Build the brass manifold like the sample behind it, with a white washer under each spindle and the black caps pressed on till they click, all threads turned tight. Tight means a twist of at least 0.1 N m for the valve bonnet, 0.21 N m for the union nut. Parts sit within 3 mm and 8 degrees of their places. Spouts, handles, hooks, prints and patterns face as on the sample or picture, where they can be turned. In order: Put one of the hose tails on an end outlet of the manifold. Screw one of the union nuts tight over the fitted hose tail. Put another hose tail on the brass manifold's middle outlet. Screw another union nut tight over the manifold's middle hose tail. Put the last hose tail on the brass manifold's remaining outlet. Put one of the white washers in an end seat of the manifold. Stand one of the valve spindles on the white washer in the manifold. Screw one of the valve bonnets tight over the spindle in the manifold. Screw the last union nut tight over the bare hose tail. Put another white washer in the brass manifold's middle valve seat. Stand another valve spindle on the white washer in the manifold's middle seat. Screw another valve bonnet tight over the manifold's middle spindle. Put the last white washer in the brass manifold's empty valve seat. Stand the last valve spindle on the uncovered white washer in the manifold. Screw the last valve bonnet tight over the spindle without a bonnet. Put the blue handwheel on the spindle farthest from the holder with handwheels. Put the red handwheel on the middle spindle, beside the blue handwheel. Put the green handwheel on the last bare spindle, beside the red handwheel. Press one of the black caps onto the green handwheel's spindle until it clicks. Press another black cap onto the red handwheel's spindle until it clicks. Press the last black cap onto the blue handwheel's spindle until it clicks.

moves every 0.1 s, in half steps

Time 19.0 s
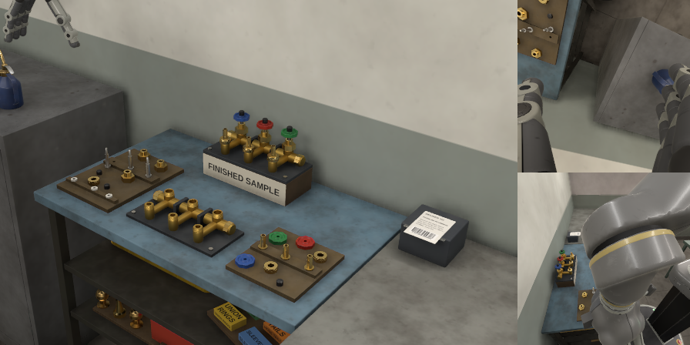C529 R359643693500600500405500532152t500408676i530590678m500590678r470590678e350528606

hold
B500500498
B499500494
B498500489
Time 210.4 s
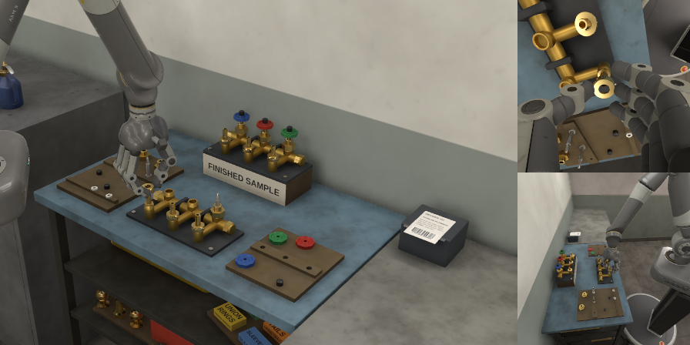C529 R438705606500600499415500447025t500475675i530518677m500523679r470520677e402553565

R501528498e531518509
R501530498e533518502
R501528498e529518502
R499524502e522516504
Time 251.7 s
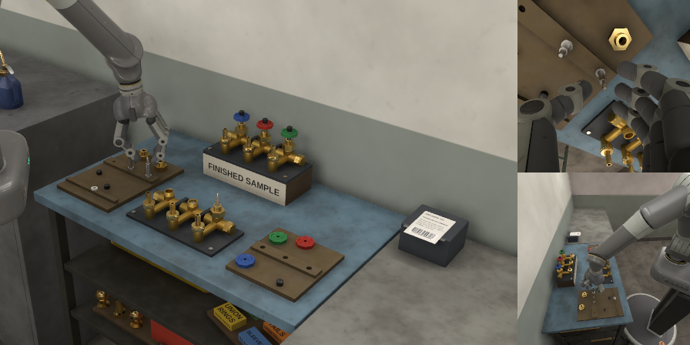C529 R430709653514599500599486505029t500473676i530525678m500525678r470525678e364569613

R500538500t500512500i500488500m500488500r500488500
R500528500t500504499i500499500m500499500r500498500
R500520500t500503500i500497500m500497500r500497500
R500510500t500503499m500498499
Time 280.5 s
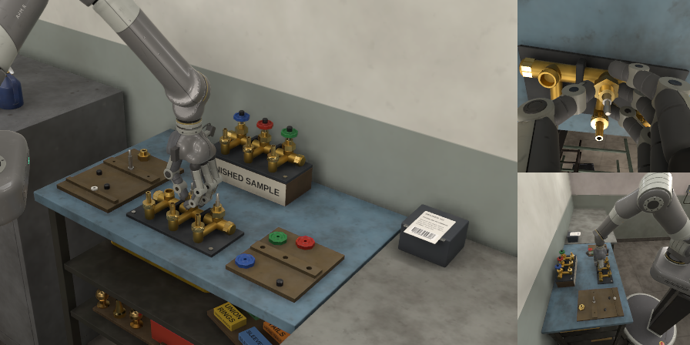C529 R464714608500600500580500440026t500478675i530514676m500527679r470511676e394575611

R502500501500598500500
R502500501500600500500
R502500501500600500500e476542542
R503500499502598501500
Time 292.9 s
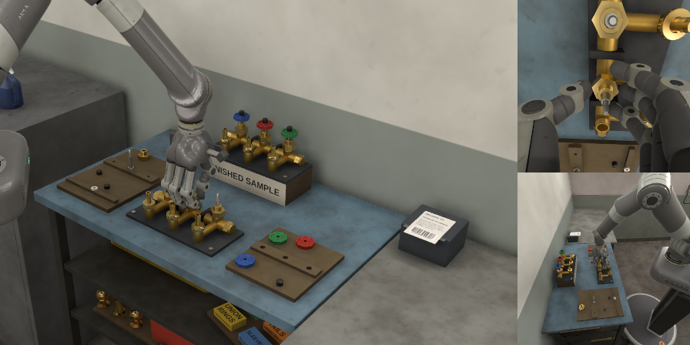C529 R465714608500600501440500420035t500473677i530516676m500531679r470517676e397574608

R500480500500498500500t500491499i500513501m500505499r500513501
R497460501500488500500t500494500i500511502m500500499r500511502
R483442506500460500500i500507501m500496500
R467434513500430500500t500500499m500496500r500503501
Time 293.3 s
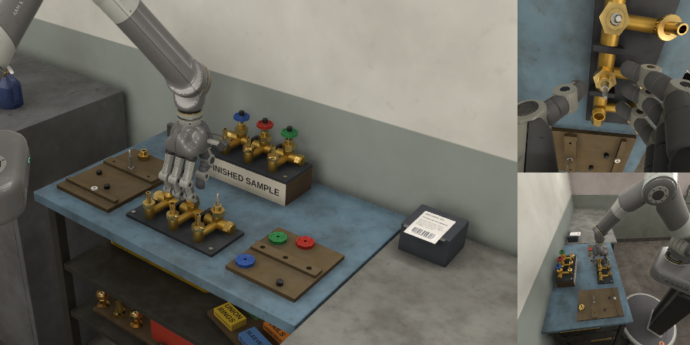C529 R463706609500600501452500412045t500466676i530529678m500534678r470530678e393568604

R451444518498414499500t500501500r500502500
R440462523498410499500
R433476526499408502500
R427486528499408502500
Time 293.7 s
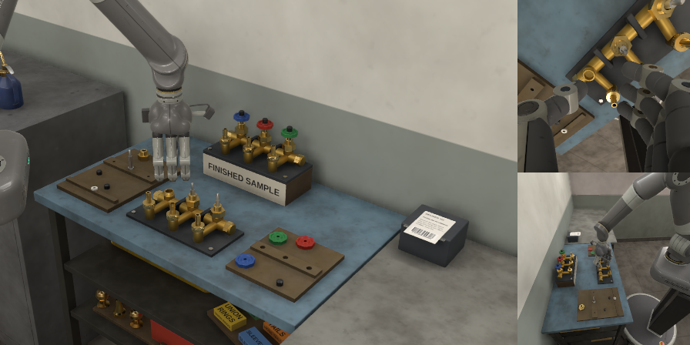C529 R451697614500600500520500402042t500467676i530531678m500532678r470531678e385557592

R427494528500408500500
R425502530500408500500
R423508529497410501500
R423510529497410501500
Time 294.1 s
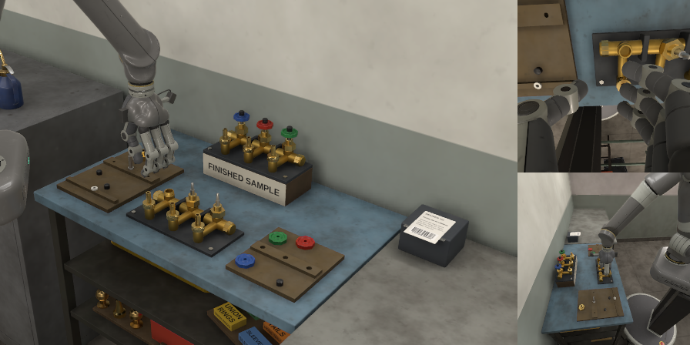C529 R434697620501600499580499439042t500467676i530531678m500532678r470531678e380552586

R423514529500408500500
R424520527502408501500
R424524527499408502500
R426528528499410502500
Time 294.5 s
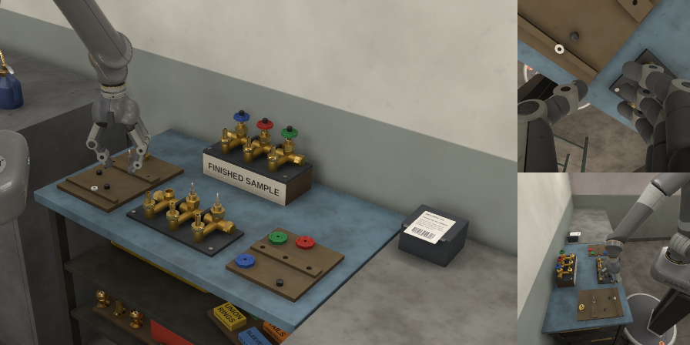C529 R417701627501600499600499507042t500467676i530531678m500532678r470531678e378551585

R428536527502410501500
R435538525502410501500
R445542520500416500500
R458542516500426500500
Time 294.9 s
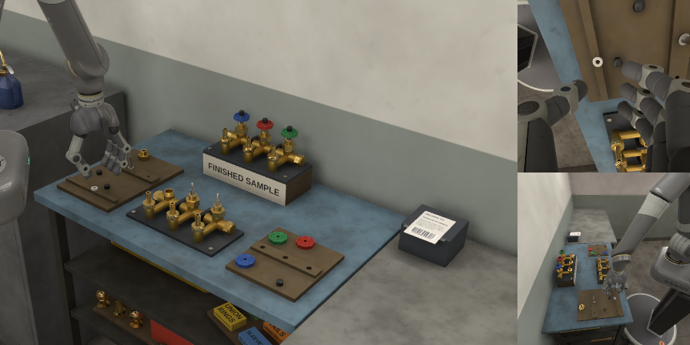C529 R402710632502600500572499569042t500467676i530531678m500532678r470531678e379554590

R473538509501444503500
R488530504501462503500
R497516501502480501500
hold
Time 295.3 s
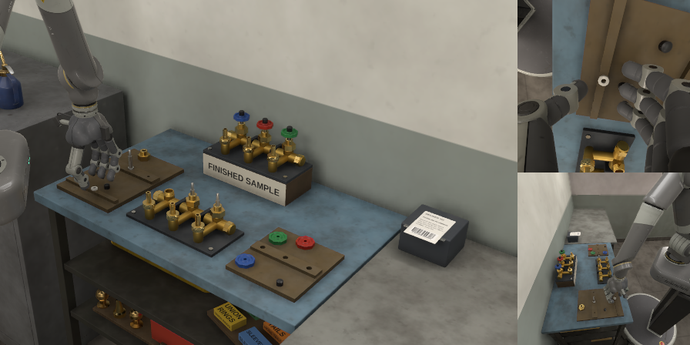C529 R398717634501600501546499589042t500467676i530531678m500532678r470531678e383558594

hold
R501500498
R500502500t500504500i500496500m500495500r500496500
R501512498t500505500m500494500
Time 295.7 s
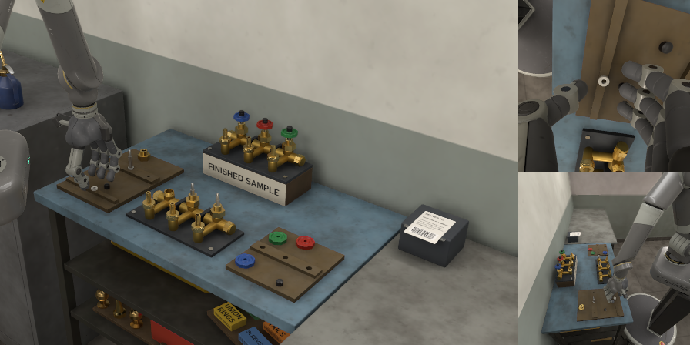C529 R398717634501600501546499589040t500467676i530530678m500531678r470531678e383558594

R501520498t500505500i500496500m500494500r500496500
R501522498t500505500i500496500m500494500r500496500
R499520497t500505500i500496500r500496500
R500514500i500496500r500496500
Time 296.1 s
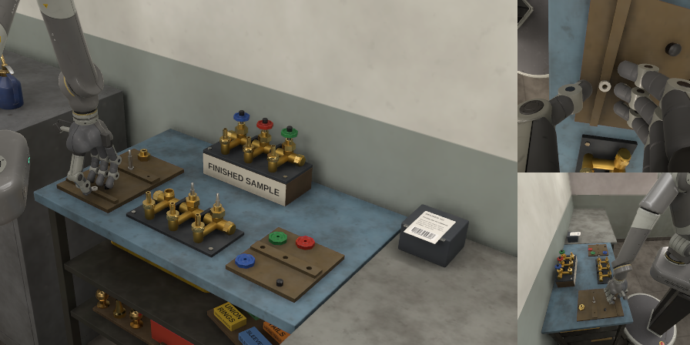C529 R398721633501600501546499589027t500473676i530525678m500523678r470526678e384560598

R500510500t500502499i500499500m500498499r500499500
Rt500507497i500497499m500496498r500497499
Rt500502500i500499500m500499500r500499500
Rt500505499i500498500m500498500r500498500
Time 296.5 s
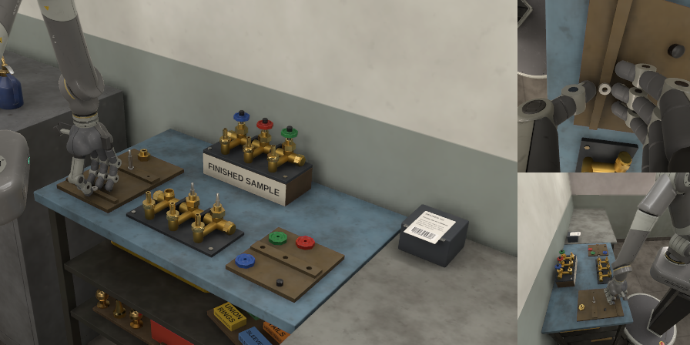C529 R398723633501600501546499589019t500478674i530522677m500520677r470523677e385561599

Rt500507498i500497499m500496499r500496499
Rt500501501i500497500m500497500r500497500
R502500501t500501502i500491501m500497501r500491501
R501500503t500497502i500502501m500502501r500502501
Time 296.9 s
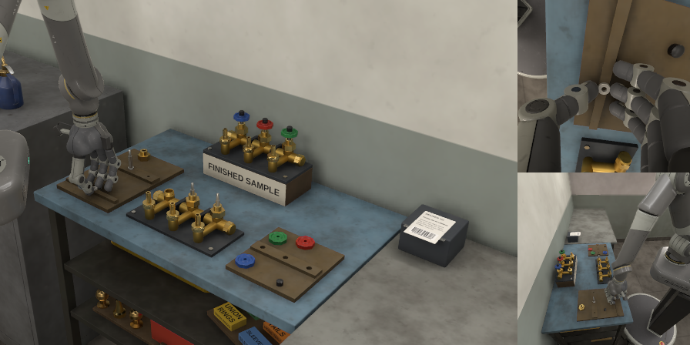C529 R398723634501600501546498589014t500481675i530519678m500518678r470519678e385561599

Rt500501500i500502500m500500499r500502500
Rt500504498i500501499m500499499r500502499
Rt500508497i500496499m500494499r500496499
Rt500507498m500495499r500496499
